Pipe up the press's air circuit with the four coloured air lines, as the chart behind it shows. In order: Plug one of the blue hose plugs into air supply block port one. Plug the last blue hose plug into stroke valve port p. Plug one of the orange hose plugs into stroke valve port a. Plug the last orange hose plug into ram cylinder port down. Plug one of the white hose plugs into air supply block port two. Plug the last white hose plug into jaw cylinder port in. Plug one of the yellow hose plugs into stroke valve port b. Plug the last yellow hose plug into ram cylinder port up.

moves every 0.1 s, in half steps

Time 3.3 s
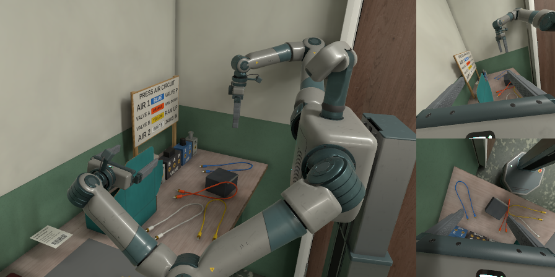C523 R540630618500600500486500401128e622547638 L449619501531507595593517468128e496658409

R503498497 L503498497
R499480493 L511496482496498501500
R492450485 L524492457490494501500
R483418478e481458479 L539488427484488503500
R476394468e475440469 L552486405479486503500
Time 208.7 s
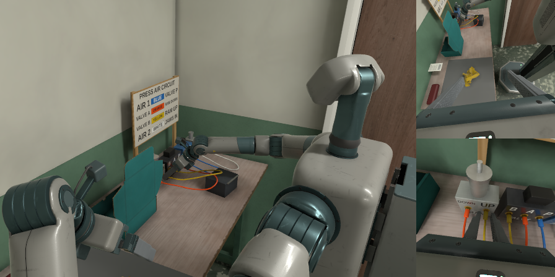C523 R461696602440575527540499592029e585637572 L463615386520577561595500469128e479624294

R529462487
R548440481
R562424474500498500500
R578414467499494499500
R590412462499490499500e591446526
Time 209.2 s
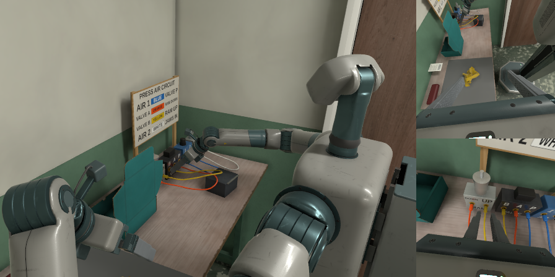C523 R472682597440575526539499592029e597632576 L463615386520576561595500469128e479624294

R601416460499486499500
R608424459499486499500
R614436457497484497500
R617450457497484497500
R616464458497486497500
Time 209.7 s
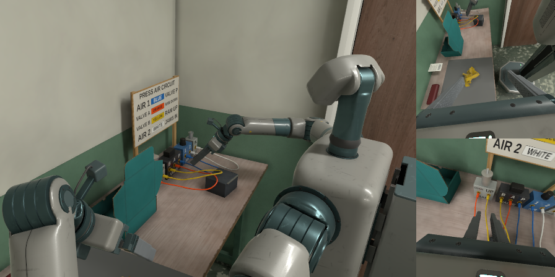C523 R493668589438576521530499595029e620620580 L463615386520576561595500469128e479624294

R610474463496488498500
R597484467496490498500
R581492473499490499500
R552496483
hold
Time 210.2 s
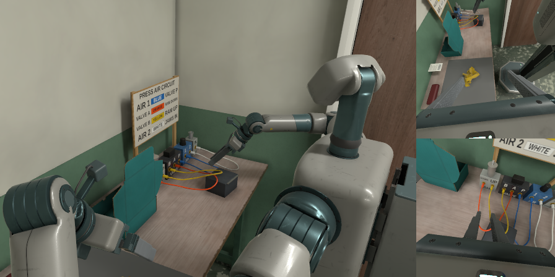C523 R513665583437576515523499597029e640612577 L463614386520577561595500469128e479624294

hold
hold
R503498500
R506494497500500500540
R516480494500500500540
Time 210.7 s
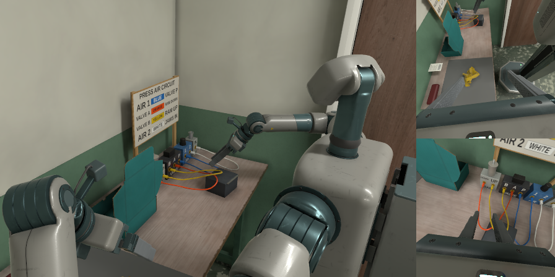C523 R514665583438577515522499597056e641612577 L463615386520577561595500469128e479624294

R526460487500500500530
R538442482
R545432478
R546428480
R545430481
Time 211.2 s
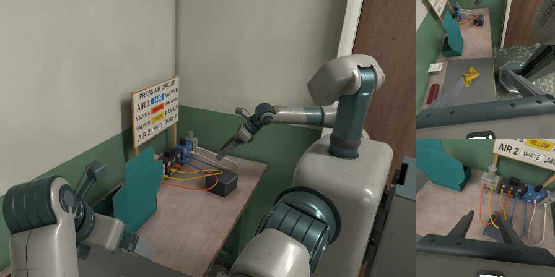C523 R522652579438577515522499597070e648606575 L463615386520577561595500469128e479624294

R539438481
R533448483
R522466488
hold
hold
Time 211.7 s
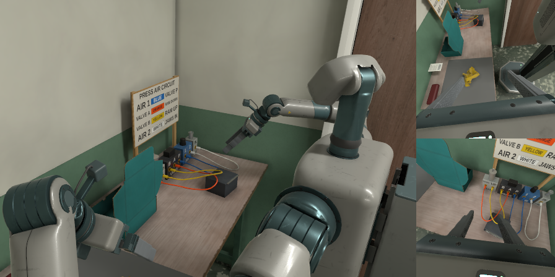C523 R527644577438577515522499597070e654601573 L463615386520577561595500469128e479624294

R503498500
hold
hold
hold
hold
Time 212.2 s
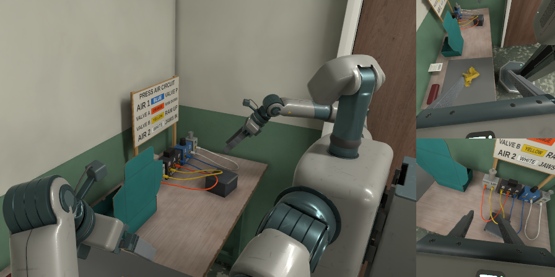C523 R528644577438577515522499597070e654601573 L463615386520577561595500469128e479624294

hold
hold
R501498499
hold
hold
